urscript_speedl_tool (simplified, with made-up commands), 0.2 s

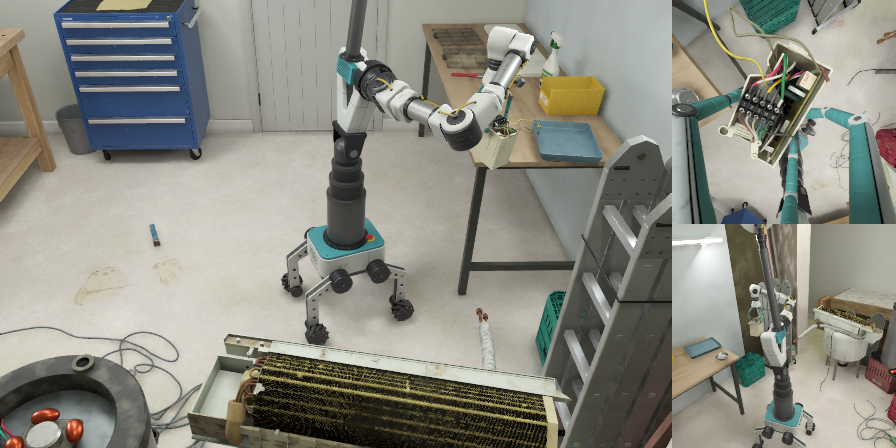R 510 930 1823, 0 100 0, -87 0 -49, 78, tips 0 -71 198, 22 27 197, -13 27 197. Base. Camera 1210, 0 59 81, 100 0 0

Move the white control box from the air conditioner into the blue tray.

speedl(in_tool([0.000, 0.000, 0.000, 0.00, 0.00, 0.00]), a=5)
rq_move(163)
set_thumb([0.000, 0.000, 0.000])
set_index([0.000, 0.000, 0.000])
set_middle([0.000, 0.000, 0.000])
set_base([0.162, 0.207, 0.23])
